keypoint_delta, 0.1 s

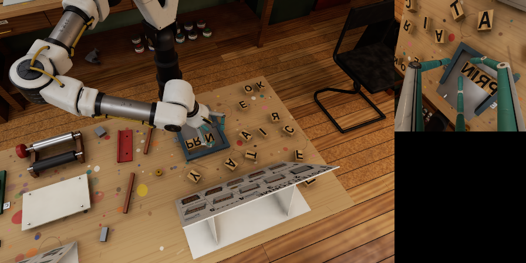R 43 785 501, 39 91 14, -86 41 -30, 57, tips 0 -35 200, 30 18 199, -30 18 199. Base. Camera 839, -2 84 54, 100 3 0

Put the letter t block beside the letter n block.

R535490482486503526487503499t500499500i500500500m499500500 B500500500
